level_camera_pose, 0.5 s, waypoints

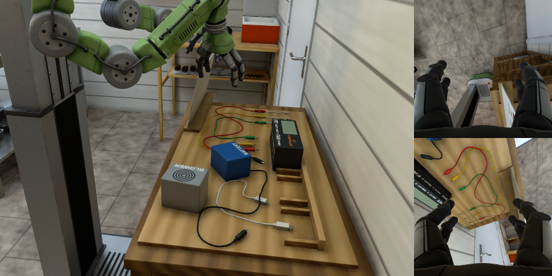R 53 304 1061, 14 95 28, -83 -4 55, 106, tips 19 -60 147, 18 62 147, -18 60 147, -18 -60 147. L -3 367 1618, -12 98 15, 91 17 -37, 126, tips 18 74 147, 18 -74 147, -18 -74 147, -18 74 147. Base. Camera 535, 1 44 90, 100 -3 0
R513576515514595528417496555106t500500500i500500500m500500500r500500500 L499592655488598515591517463126t500500500i500500500m500500500r500500500 B500500500

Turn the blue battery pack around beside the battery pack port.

R519594478508600506441500580117t500493499i500504499m500507499r500495499
